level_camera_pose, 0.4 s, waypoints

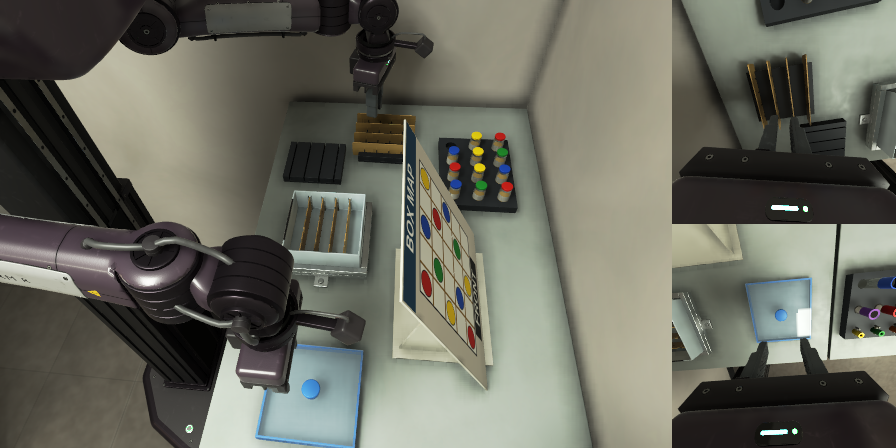R -95 566 203, 0 100 0, -11 0 -99, 46. L 44 612 738, 0 100 -1, -37 -1 -93, 16. Base. Camera 708, -4 80 59, 100 5 0
R476641301500600500489500401046 L511653434500600499463499407016 B500500500

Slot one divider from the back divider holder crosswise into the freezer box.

L513657445500600500485500401016
